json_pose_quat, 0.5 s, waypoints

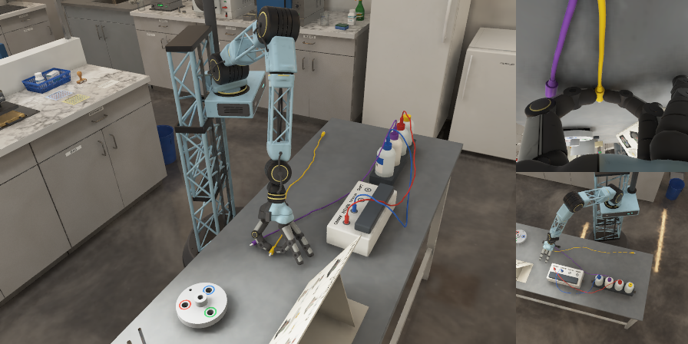R 335 -670 5, -3 -41 -91, 96 -26 9, 8, tips 0 -20 156, 30 119 162, 0 11 160, -30 106 171. Base. Camera 534 -1726 1039, -18 82 -55, 98 18 -6
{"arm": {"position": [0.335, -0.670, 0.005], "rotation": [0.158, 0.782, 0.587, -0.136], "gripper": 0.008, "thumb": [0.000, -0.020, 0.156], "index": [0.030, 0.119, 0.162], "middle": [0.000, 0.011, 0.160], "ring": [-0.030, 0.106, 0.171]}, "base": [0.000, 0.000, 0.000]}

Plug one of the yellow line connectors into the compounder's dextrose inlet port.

{"arm": {"position": [0.340, -0.667, 0.045], "rotation": [0.164, 0.795, 0.571, -0.124], "gripper": 0.000, "thumb": [0.000, 0.004, 0.142], "index": [0.030, 0.106, 0.170], "middle": [0.000, -0.024, 0.131], "ring": [-0.030, 0.101, 0.174]}}
